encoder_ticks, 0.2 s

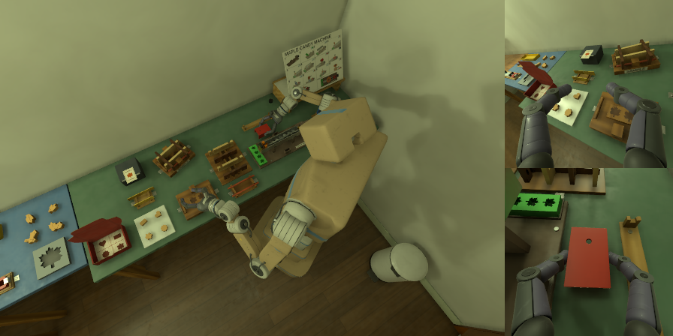R joints 34 41 -32 56 -64 10 102, 465 -291 23, 34 68 -64, 89 -45 0, 49, tips 0 -34 145, 0 32 146. L joints -2 23 -6 133 6 -63 93, 482 339 240, 92 10 -37, -1 -96 -28, 51, tips 0 34 145, 0 -33 146. Torso joints 621. Base. Camera 31 510 1303, 24 -38 -89, -84 -55 1
2438,2517,1687,2684,1322,2164,3210,49,0,-34,145,0,32,146,2029,2313,1984,3558,2119,1333,3107,51,0,34,145,0,-33,146,621,0,0,2048

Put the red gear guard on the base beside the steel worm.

2432,2529,1705,2724,1310,2151,3237,34,0,0,133,0,-16,123,2029,2313,1984,3558,2119,1333,3107,51,0,34,145,0,-34,146,621,0,0,2048
